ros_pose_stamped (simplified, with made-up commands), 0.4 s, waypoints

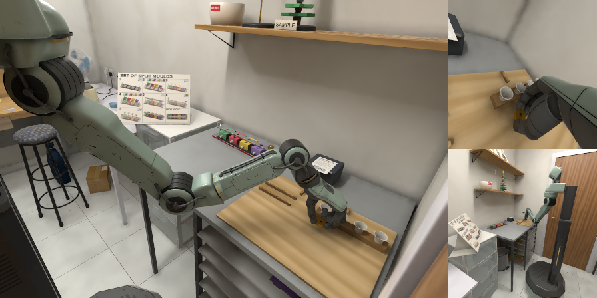R 589 -496 45, 0 0 -100, 52 -85 0, 20, tips 20 36 148, 31 76 150, 7 74 150, -13 49 73. Base. Camera -36 -655 594, 64 60 -48, 70 -71 3
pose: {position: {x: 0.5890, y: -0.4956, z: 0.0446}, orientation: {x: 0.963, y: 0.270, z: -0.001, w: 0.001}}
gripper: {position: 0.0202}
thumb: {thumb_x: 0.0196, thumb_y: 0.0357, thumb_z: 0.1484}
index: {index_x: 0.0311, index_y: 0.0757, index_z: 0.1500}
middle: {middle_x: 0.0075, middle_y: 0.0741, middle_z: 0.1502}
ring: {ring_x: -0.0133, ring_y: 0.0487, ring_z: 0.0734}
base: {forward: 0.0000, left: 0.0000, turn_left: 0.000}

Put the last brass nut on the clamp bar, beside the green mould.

pose: {position: {x: 0.5993, y: -0.4099, z: 0.1003}, orientation: {x: 0.923, y: 0.386, z: 0.000, w: -0.001}}
gripper: {position: 0.0052}
thumb: {thumb_x: 0.0216, thumb_y: 0.0577, thumb_z: 0.1414}
index: {index_x: 0.0290, index_y: 0.0646, index_z: 0.1460}
middle: {middle_x: 0.0075, middle_y: 0.0640, middle_z: 0.1451}
ring: {ring_x: -0.0133, ring_y: 0.0499, ring_z: 0.0685}
base: {forward: 0.0000, left: 0.0000, turn_left: -0.001}
